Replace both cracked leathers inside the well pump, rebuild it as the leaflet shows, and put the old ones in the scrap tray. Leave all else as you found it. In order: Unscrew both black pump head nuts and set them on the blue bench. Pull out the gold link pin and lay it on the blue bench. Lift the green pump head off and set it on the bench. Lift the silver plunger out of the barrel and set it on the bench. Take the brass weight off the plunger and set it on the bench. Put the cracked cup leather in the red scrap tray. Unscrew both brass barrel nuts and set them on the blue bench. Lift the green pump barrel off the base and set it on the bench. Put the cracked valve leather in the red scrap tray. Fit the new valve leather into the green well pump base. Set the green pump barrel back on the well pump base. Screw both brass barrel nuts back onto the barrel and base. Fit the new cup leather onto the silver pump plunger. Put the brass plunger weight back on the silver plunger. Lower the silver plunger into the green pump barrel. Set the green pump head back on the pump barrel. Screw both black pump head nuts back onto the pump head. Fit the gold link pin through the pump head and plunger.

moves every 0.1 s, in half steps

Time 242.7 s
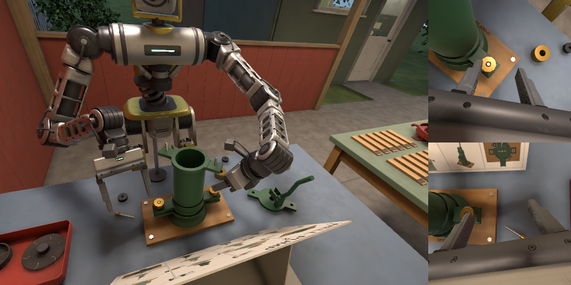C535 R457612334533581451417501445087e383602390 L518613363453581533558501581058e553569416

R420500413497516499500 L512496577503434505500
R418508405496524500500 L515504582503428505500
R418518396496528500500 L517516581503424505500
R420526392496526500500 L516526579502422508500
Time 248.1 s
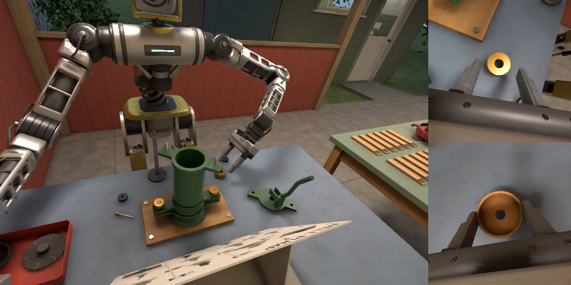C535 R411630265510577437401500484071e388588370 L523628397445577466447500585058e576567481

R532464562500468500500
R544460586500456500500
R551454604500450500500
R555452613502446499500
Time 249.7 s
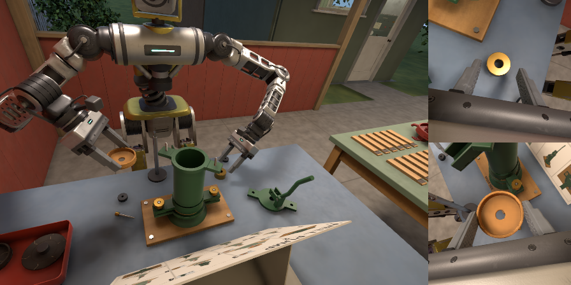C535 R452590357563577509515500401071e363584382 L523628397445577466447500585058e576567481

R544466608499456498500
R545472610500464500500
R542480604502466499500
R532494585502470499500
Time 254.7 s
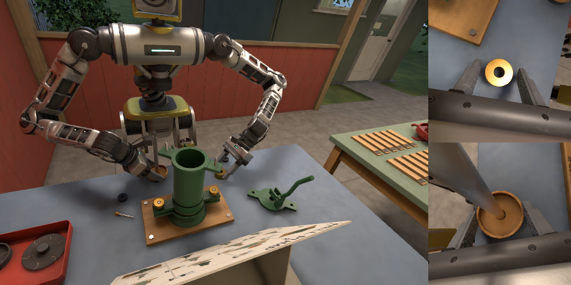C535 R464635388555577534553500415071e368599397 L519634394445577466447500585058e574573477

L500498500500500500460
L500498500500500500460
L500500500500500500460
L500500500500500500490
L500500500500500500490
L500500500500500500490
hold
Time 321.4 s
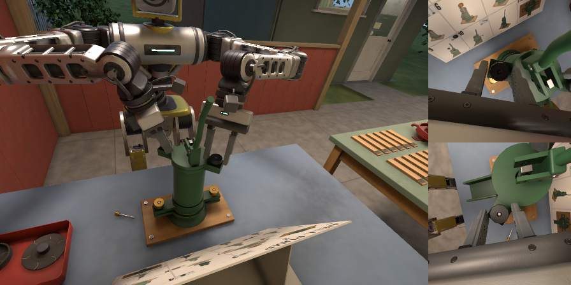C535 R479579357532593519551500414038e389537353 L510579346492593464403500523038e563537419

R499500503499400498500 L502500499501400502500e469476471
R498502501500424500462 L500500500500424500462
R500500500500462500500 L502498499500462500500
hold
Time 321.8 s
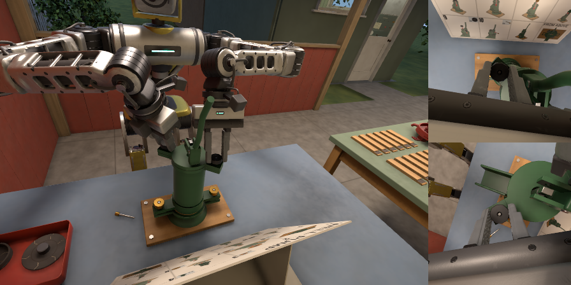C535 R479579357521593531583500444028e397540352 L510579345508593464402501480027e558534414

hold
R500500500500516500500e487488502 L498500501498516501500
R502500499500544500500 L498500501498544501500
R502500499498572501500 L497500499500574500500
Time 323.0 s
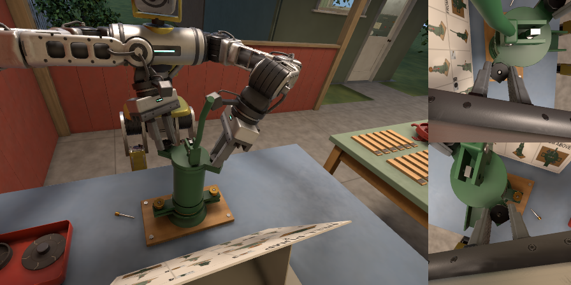C535 R479579356527593474431500428028e392529353 L509579346463593499496500600027e558541414

R499500498500606500500 L501500502500606500500
R497500499500606500500 L501500502500604500500
R497500499500588500500 L501500502500586500500
R499500498500562500510e530496498 L502500499500562500511e453484474
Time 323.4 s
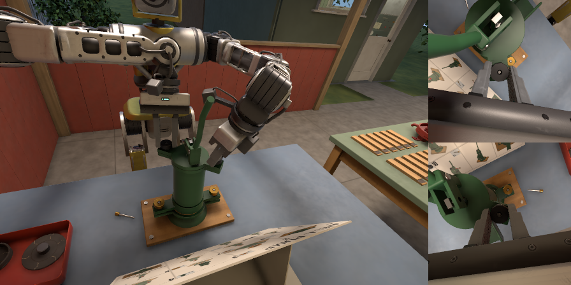C535 R479579355504593463401500488028e407525353 L509579347470593523560500580032e545540404

R500500500500536500500 L502500499500536500500
hold
hold
L500500500499498498500
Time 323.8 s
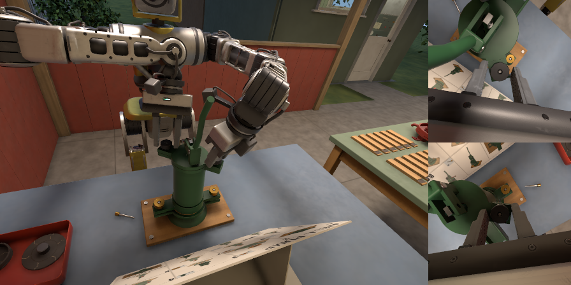C535 R479579355500593462400500499038e410525353 L509579347472593526568500573038e541538402

R500500500502466499500e475498499 L499500498499466498500
R502500499502420499500 L499500498500420500500
R503500501500394500500 L501500497500394500500
R502500504500388500500 L501500497500388500500e576510556
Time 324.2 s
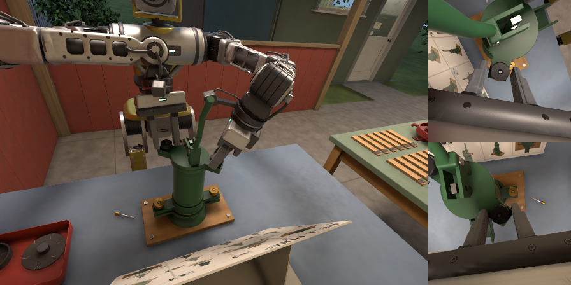C535 R479579356521593469417500444038e400527353 L509579346464593506517500598038e551541408

R502500504500388500500 L499500498500388500500
R501500502500392500500e443520507 L499500498501392502500
R501500502500396500500 L501500497499396503500
R501500502500396500500 L503498496501396502500
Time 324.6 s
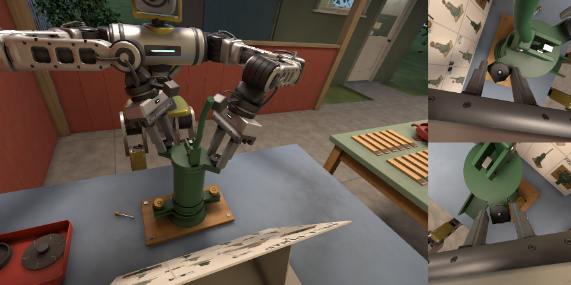C535 R479579356536593493481500402038e388532354 L509579346470593478442501582038e562541418

R501500502500396500500 L502500499501396502500e511478512
R501500502499394498500e511534495 L501500497500394500500
R499500503499392498500 L504500498500392500500
R499502503500394500500 L502500499501396502500
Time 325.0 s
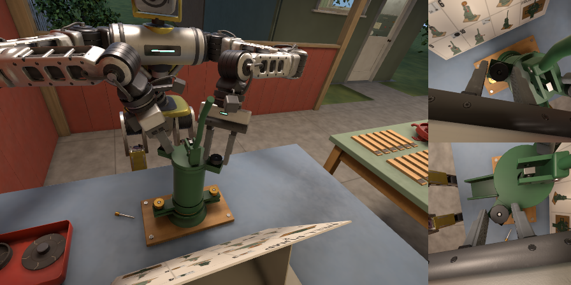C535 R479579357531593521556501417038e390538353 L510579345494593463402501517038e563536419

R498500501500402500462 L503500501501404502462
R499500503499436498500 L503500501500434500500
R500500500497474499500
L500500500500494500500
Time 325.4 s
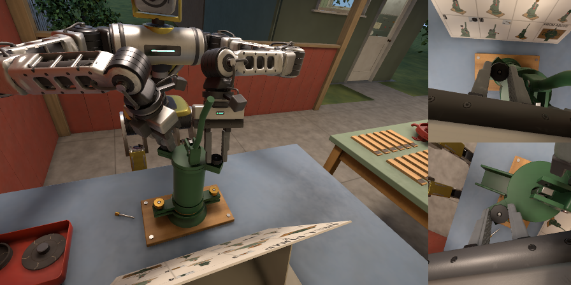C535 R479579357521593531583500444027e397540352 L510579346508593463402500479027e559534414

L500500500500502500500
R502500499500524500500 L497500499500524500500e509498509
R502500499500554500500 L497500499500554500500
R502500499500582500500 L497500499500580500500
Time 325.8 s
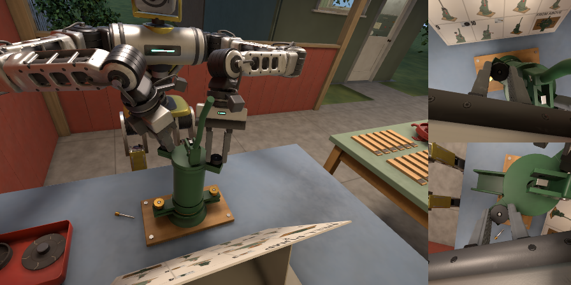C535 R479579357528593524565500424027e394540352 L510579346498593463400500505027e561534416

R501500497500598500500 L496500500500598500500
R501500497500604500500 L496500502500604500500
R501500497500604500500 L498500501500606500500e505516504
R501500497500604500500 L498500501500604500500
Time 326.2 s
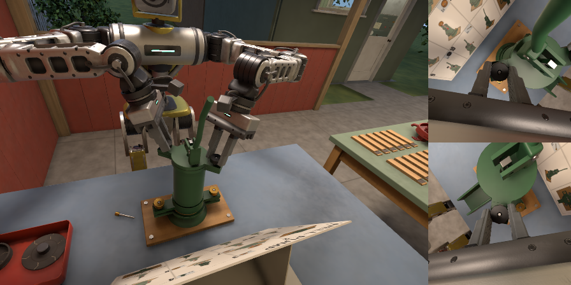C535 R479579356537593498495500400027e388537353 L509579346473593474432500573027e564539420

R501500497500604500500 L498500501500604500500
R498500496499604498500e529474496 L499500503500604500500
R498502496499608498500 L499500503500608500500
R498502496500612500500 L501500502502612499500
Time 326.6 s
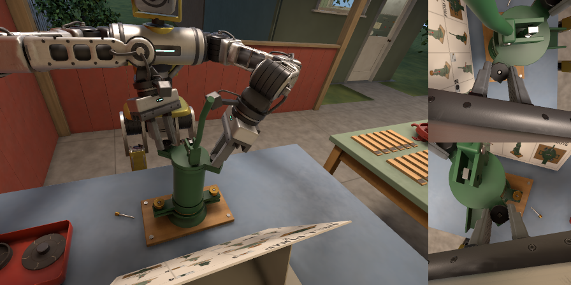C535 R479579356525593473427500432027e394532353 L509579346462593500501500600027e558541413

R497502499500612500500e577476497 L501500502500614500500
R497502499500606500500 L503500501499606498500
R497500499502584499500 L503500501499582498500
R498500501502558499500 L502500499499556498500
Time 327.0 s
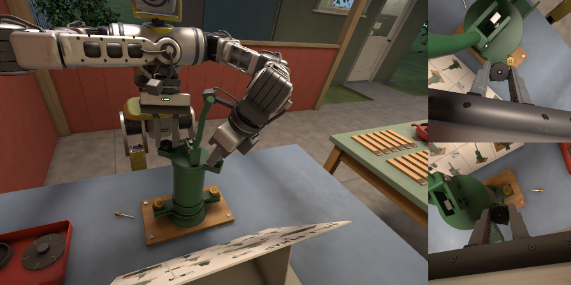C535 R479579355504593463401500489028e407529352 L509579347470592524562500579029e544540403

R498500501502532499500 L502500499497530499500
hold
hold
R500500500500504500500 L499500498499502498510
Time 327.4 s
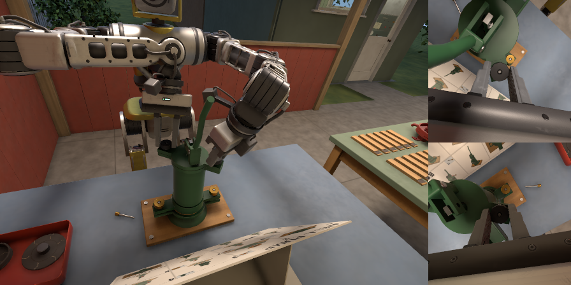C535 R479579355501593463400500497028e410529352 L509579347472592526568500573028e542539402

hold
hold
hold
L501500502500490500500e512492505
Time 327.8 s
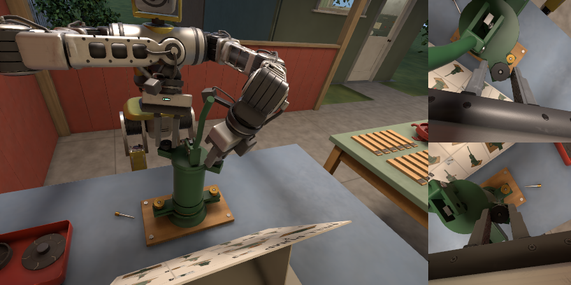C535 R478579355501593463400500497028e410529352 L509579347472593526568500573038e541539402

L500500500500454500500
L501500497500420500500
L501502497500402500500
L499498498500400500500e565508548
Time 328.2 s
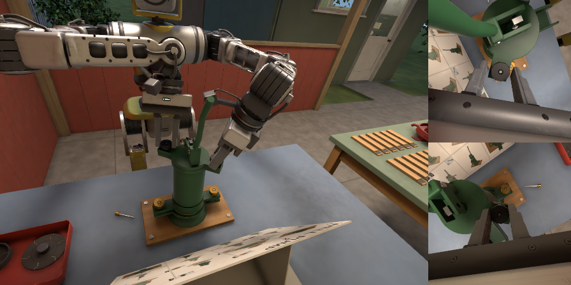C535 R478579355501593463400500497028e410528352 L509579346464593506516500599038e552540408

L499500498501406502500
L499498498501422502461
L500500500501454502500
hold
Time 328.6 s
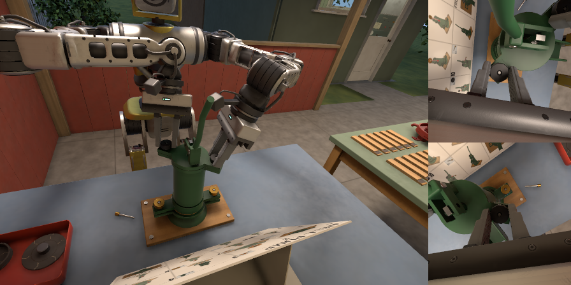C535 R478579355501593463400500497028e410528352 L509579346464593489471500596029e560541416

L502500499
L502500499500506500500
L503500501500530500500
L501500502499562498500
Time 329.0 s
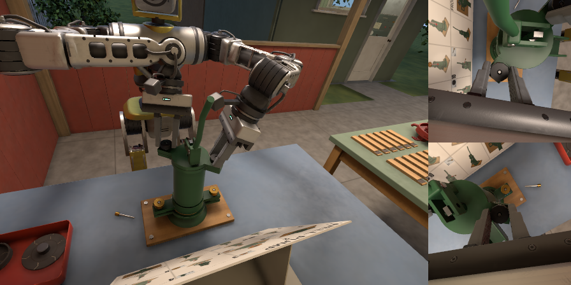C535 R478579355501593463400500498028e410528352 L509579346463593494484500599029e559541415

L501500502499590498500e453492457
L501500502499606498500
L499500503499608498500
L501500502498598501500
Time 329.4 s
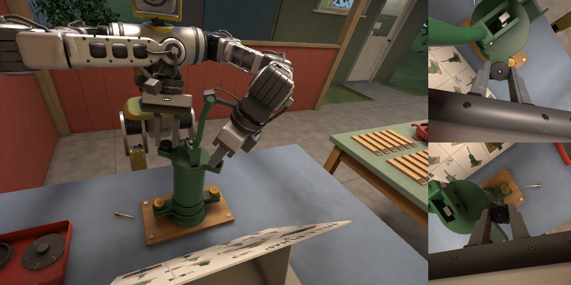C535 R478579355501593463400500498028e410528352 L509579347468593521553500584029e548540405

L498500501500562500500
L500500500
L500500500497506499500
hold
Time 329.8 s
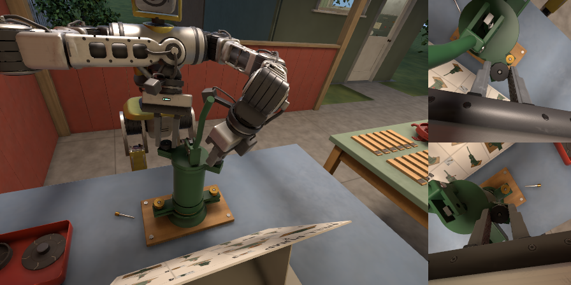C535 R478579355501593463400500498028e410528352 L509579347472593526567500574029e542539402

hold
R500500500500502500512 L499500498500502500511
hold
hold
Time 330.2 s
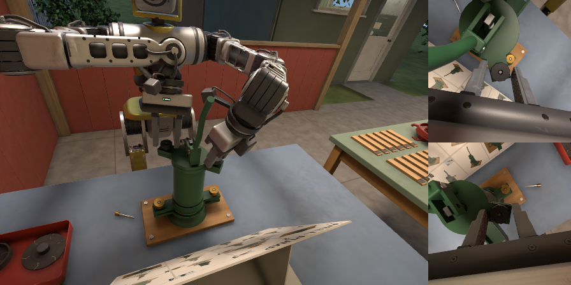C535 R478579355501593463400500498040e410528352 L509579347473593526568500573040e541539402

hold
L502498499
R500490504 L505486497
R497480508 L509474495
R493464513 L514466497
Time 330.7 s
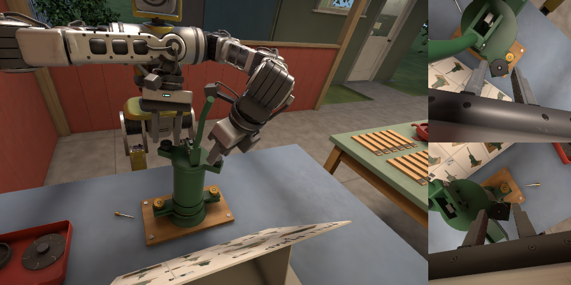C535 R478576357500593463400500499040e410527352 L511575346473593526568500573040e540537402

R485456510 L519464502500492500500
R470460498 L513474512498470501500e544486525
R458470488e453482504 L504484525499448503520
R464482487 L499486541501432502500
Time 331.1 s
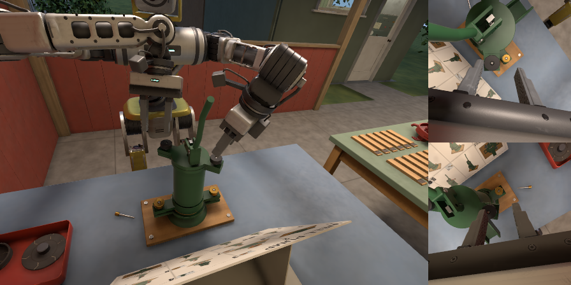C535 R471568356501593462400500498040e404523353 L513570350466593517546501589060e549535406

R475492490500498500488 L496484549502426504500
R480504492503492501500 L494484550502424504500
R479518490505484502500 L491486549502422504500
R468540485508472503500 L490490546501422502500e554494567
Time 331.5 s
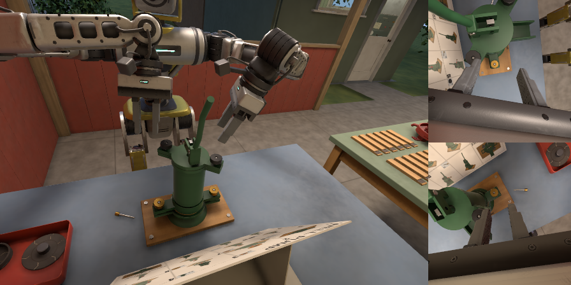C535 R467569354502593464400500492028e397524353 L512567359461592499498501600060e565537421

R459560481510462502500 L487490545499424503500e547488566
R451580478513454503500 L481490546500424504500e536484558
R449590479513448504500 L478490549500424504500
R455588482513442509500 L475492548501424502500
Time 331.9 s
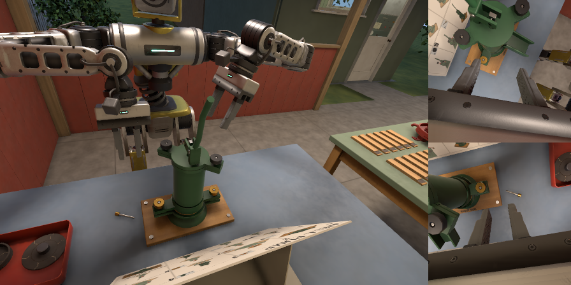C535 R456588349511597477410499456028e380535355 L507565370468591474439501579060e573534433

R462580488511434512500 L473492548499424503500
R467584488510430515500 L471496544499426503500
R467590488511430517500 L470498538499434503500
R465600489513432516500e491526505 L475498526501452502500
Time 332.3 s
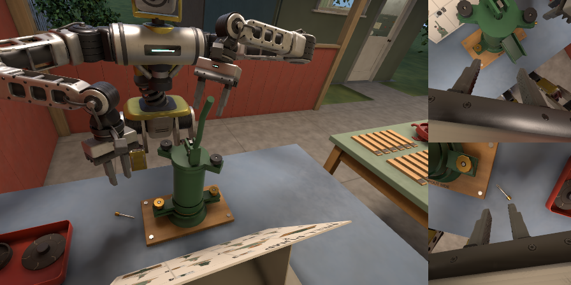C535 R449606347508599490443497418028e373543358 L501564379484590461408501540060e573528435

R465602489512434514500 L484500517501470502500e486476487
R470590490509442513500 L493500508501484502500e495486494
R477572494505452511500
R484558495505466509500
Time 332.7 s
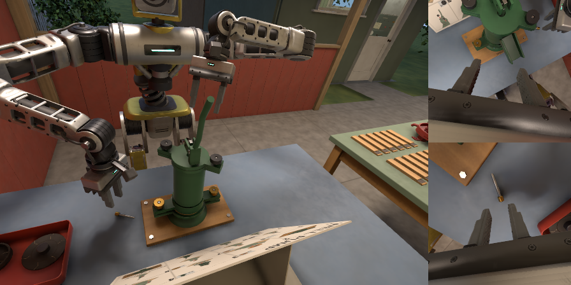C535 R443625345501600499480499402028e374548358 L500564381487590459405500530060e571525433

R491546496503480505500
R495536498501490502500
R497526499
R500514500
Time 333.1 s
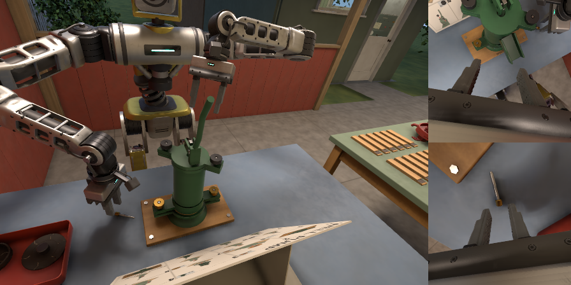C535 R442632345500600500486500401028e376552358 L500564381487591460405500531060e571525433

hold
hold
R500502500
R500512500
R502524499
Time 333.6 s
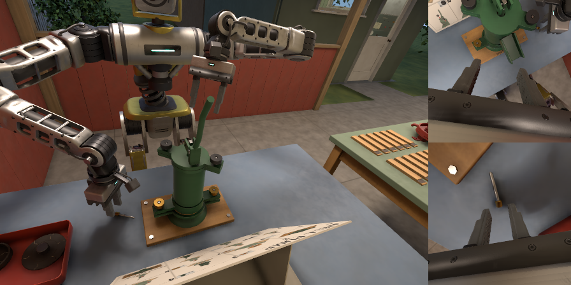C535 R442633345500600500486500401028e376553358 L500564381487591460405500531060e571525433

R502532499
R500530500
R500518500
hold
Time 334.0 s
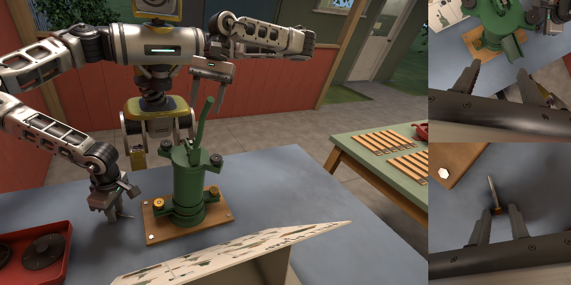C535 R442639344500600500486500401028e377555358 L500564380487591460405500531060e571525433

hold
R500500500500500500472
hold
hold
